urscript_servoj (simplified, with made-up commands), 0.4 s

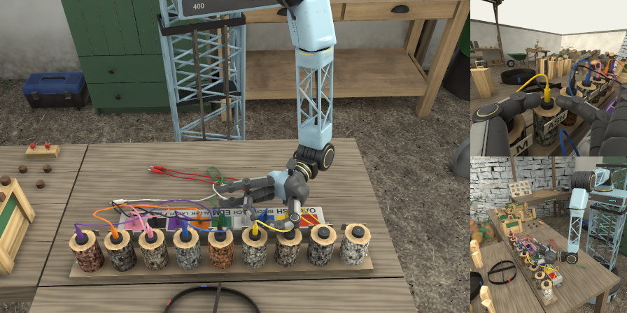R joints -13 79 0 89 68 -82 80, 839 -73 948, 60 -80 -8, -80 -60 0, 24, tips 0 -25 158, 30 125 157, 0 22 160, -30 126 155. Torso joints 722. Camera 1418 -291 1751, -70 19 -69, 28 96 -1
servoj([-0.2311, 1.3838, 0.0079, 1.5610, 1.1807, -1.4253, 1.3895])
rq_move(215)
set_thumb([0.000, -0.025, 0.158])
set_index([0.030, 0.125, 0.157])
set_middle([0.000, 0.022, 0.160])
set_ring([-0.030, 0.126, 0.155])
set_torso([0.722])

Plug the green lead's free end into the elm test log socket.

servoj([-0.2678, 1.2685, 0.1443, 1.7620, 1.2646, -1.4154, 1.4540])
rq_move(217)
set_ring([-0.030, 0.125, 0.156])
